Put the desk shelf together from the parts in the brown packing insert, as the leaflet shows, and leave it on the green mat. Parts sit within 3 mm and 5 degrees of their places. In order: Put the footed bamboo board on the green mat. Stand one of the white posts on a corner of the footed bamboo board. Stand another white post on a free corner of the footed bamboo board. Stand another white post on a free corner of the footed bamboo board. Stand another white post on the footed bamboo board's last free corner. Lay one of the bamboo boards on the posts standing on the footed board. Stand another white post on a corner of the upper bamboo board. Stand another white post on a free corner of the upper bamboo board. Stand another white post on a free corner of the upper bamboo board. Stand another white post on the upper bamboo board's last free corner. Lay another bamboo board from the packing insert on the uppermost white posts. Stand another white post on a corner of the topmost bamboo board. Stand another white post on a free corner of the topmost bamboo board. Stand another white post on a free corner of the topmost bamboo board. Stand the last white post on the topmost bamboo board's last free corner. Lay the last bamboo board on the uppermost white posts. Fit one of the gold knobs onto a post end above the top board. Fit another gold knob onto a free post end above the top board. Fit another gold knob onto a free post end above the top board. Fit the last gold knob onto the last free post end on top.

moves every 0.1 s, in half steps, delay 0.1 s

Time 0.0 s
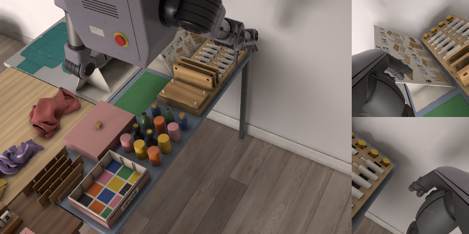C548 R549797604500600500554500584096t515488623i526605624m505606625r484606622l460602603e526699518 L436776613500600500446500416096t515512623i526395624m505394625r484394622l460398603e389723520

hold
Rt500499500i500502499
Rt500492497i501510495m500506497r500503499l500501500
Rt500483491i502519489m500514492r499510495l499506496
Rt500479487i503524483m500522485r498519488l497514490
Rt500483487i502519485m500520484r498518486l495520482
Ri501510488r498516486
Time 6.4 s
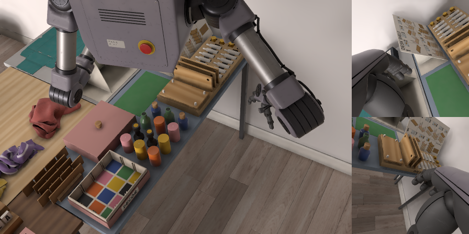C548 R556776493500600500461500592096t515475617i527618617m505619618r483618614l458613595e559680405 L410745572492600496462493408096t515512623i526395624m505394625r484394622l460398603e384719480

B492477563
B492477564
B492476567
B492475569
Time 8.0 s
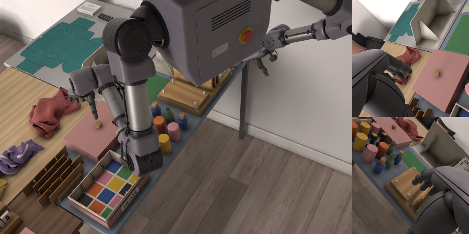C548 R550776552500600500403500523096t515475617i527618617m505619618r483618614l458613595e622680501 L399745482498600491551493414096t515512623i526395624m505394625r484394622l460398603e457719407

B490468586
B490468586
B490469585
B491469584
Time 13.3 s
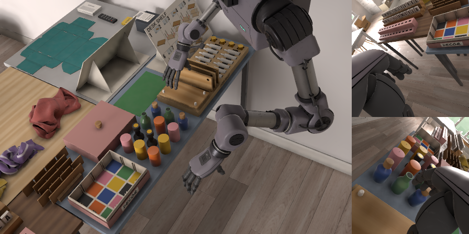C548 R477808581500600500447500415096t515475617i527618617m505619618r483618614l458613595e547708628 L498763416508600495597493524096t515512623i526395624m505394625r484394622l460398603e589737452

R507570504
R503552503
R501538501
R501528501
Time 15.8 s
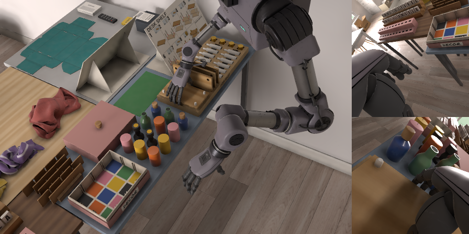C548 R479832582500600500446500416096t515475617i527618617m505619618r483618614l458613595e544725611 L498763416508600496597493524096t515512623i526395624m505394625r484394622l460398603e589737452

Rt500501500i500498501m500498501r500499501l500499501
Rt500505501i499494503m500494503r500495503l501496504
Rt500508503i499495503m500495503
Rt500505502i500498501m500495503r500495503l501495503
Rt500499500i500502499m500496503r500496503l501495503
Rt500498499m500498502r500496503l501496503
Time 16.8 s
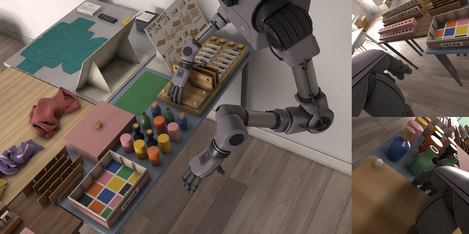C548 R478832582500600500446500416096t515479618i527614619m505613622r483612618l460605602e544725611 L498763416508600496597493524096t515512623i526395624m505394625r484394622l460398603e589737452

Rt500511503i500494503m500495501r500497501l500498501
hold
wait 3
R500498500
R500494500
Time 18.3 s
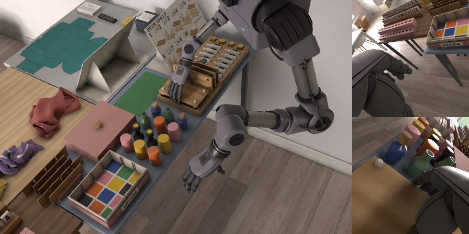C548 R478828582500600500446501416096t516483620i527615619m505613621r483613618l460603603e545722614 L498763416508600496597493524096t515512623i526395624m505394625r484394622l460398603e589737452

hold
hold
R499482499
R493464501500502500500
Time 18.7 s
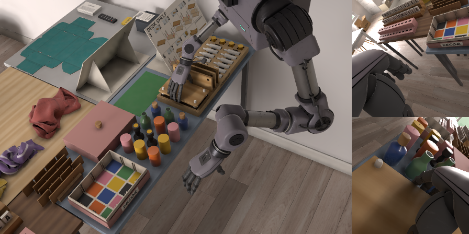C548 R478827582500600500446500416096t516483620i527615619m505613621r483613618l460603603e545722614 L498763416508600496597493524096t515512623i526395624m505394625r484394622l460398603e589737452

R472450505500514500500
R449442507500526497500
R430448513497540494500
R420460523496550496500
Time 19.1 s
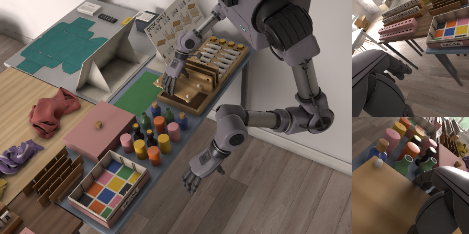C548 R471816583502600500435501424096t516483620i527615619m505613621r483613618l460603603e546718619 L498763416508600496597493524096t515512623i526395624m505394625r484394622l460398603e589737452

R417472529496556496500
R421482533496558496500
R422492537497560497500
R421500539500562497500
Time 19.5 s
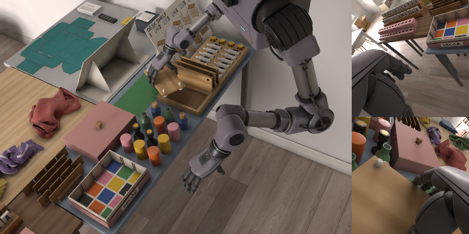C548 R453811590505600495409502458096t516483620i527615619m505613621r483613618l460603603e540719620 L498763416508600496597493524096t515512623i526395624m505394625r484394622l460398603e589737452

R422508537501564499500
R424514536503566500500
R430524530506566500500
R433532522508566500500
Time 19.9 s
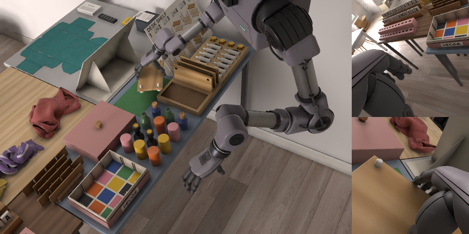C548 R437813598504600493400504505096t516483620i527615619m505613621r483613618l460603603e533726613 L498763416508600496597493524096t515512623i526395624m505394625r484394622l460398603e589737452

R442546505510562502500
R449560493510558505500
R465568486508542503500
R483564488506524500500
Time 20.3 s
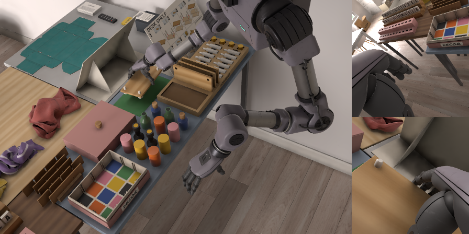C548 R425824599500600498412501548096t516483620i527615619m505613621r483613618l460603603e520737595 L498763416508600495597493524096t515512623i526395624m505394625r484394622l460398603e589737452

R497554494503510500500
R501538499
R501520499
R500506500
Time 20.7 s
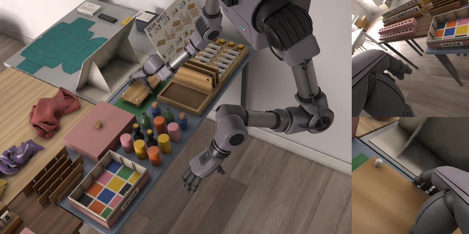C548 R424834599500600500416500554096t516483620i527615619m505613621r483613618l460603603e511739585 L498763416508600495597493524096t515512623i526395624m505394625r484394622l460398603e589737452

hold
hold
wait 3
R499502501499500501500
R499504501
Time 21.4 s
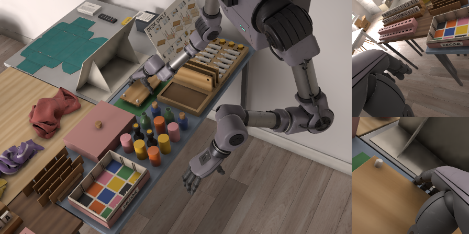C548 R424835598500600499416500554096t516483620i527615619m505613621r483613618l460603603e511739585 L498763416508600496597493524096t515512623i526395624m505394625r484394622l460398603e589737452

R499506501
R499508501
R500508500
R500508500
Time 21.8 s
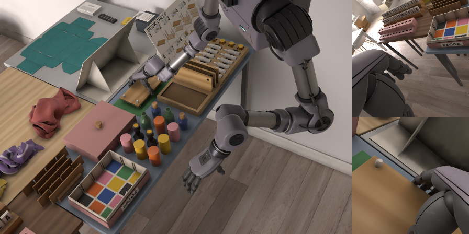C548 R423836599499600499416500554096t516483620i527615619m505613621r483613618l460603603e509739584 L498763416508600496597493524096t515512623i526395624m505394625r484394622l460398603e589737452

R500510500
R500506500
R500498500
hold
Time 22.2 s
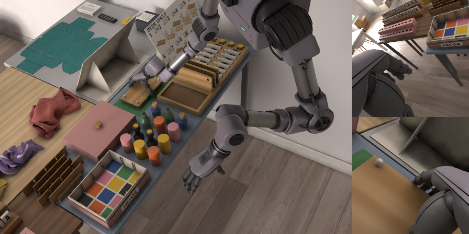C548 R423838599499600499416500554096t516483620i527615619m505613621r483613618l460603603e508739584 L498763416508600496597493524096t515512623i526395624m505394625r484394622l460398603e589737452

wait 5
R500500500t499504501i500496501m500498500r500498501
Rt500499500i500501500m500501500r500501500
Rl500501499
R500500500t500499499i500500499m500501499r500500499
Rt500499499i500500499r500501499l500502499
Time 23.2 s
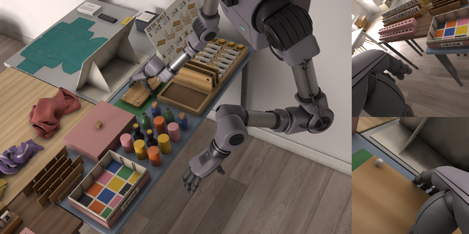C548 R423838599500600499416500554096t516481619i527617619m505615621r483615618l460603603e508739584 L498763416508600496597493524096t515512623i526395624m505394625r484394622l460398603e589737452

Rt500498499i500501498m500501498r500502498l499502499
Rt500494498i501505496m500505496r499506496l499506496
Rt499493497m500505496r499506495l498508494
Ri500503498l498508494
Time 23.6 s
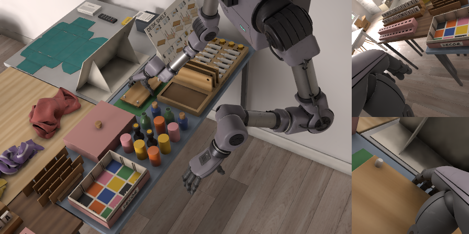C548 R423838599499600499416500554096t516478618i527618616m505617619r483617616l459606600e508739584 L498763416508600496597493524096t515512623i526395624m505394625r484394622l460398603e589737452

Rm500502499l499506495
R500492500i500499501
R500478500r500499500
R500466503t500497499
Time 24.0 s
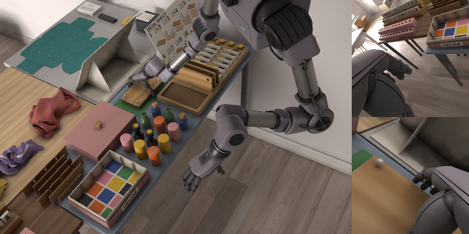C548 R423837599499600499416500554096t515476617i528621615m505621616r482621612l458614594e508739584 L498763416508600496597493524096t515512623i526395624m505394625r484394622l460398603e589737452

R501462501
R500460500
R503456500499500501500
R507460502
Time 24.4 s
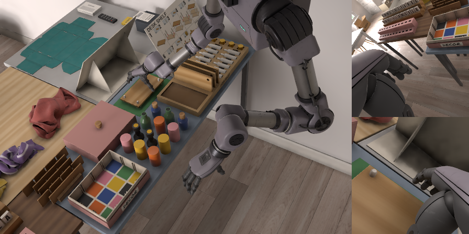C548 R423829599499600499416500554096t515473616i528620615m505621616r482620612l458614594e514739588 L498763416508600496597493524096t515512623i526395624m505394625r484394622l460398603e589737452

R513470505499502499500
R508480503
hold
hold
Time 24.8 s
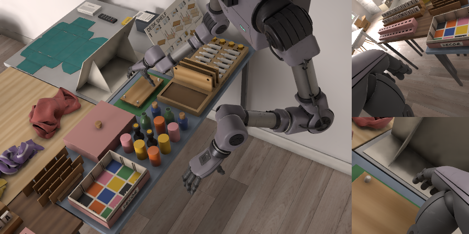C548 R425822599499600498416501555096t515473616i528620615m505621616r482620612l458614594e520738593 L498763416508600496597493524096t515512623i526395624m505394625r484394622l460398603e589737452

hold
Ri500499501m500498501
Rt500504502i500495504m500480503r501489504l500501499
Rt500509505i499490507m500443492r504453502l505477511
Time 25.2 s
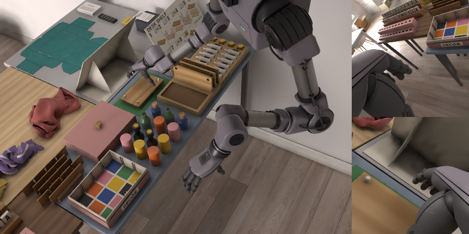C548 R425822599499600498416501555096t515473616i527619616m505619617r482620612l458614594e520738593 L498763416508600496597493524096t515512623i526395624m505394625r484394622l460398603e589737452

Rt500513506i499487507m500432469r506427476l512442505
Rt500511505i499489506m500450457r505439456l515428475
Rr502470456l509452454
Ri500498501r500493479
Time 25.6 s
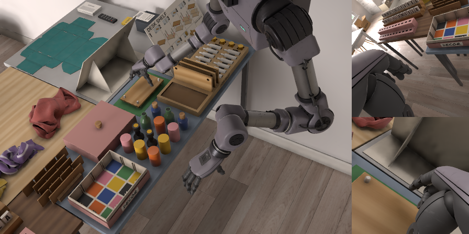C548 R425822599499600498416501555075t515486622i526606624m505546582r489543582l472543586e520738593 L498763416508600496597493524096t515512623i526395624m505394625r484394622l460398603e589737452

Rm500499496r500499493
Rr500500496l500500496
hold
hold
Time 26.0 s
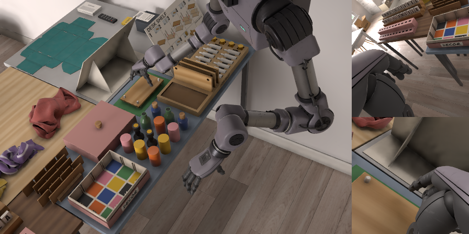C548 R425822599499600498416501555072t515487623i526605625m505544575r489540567l473537560e520738593 L498763416508600496597493524096t515512623i526395624m505394625r484394622l460398603e589737452

R514492509500506500500t499508501i499493501
R529484519500512497500t500511501i499490501
R551472534500520494500t500513501i499488501
R568462546499528493500t500511500i499490500
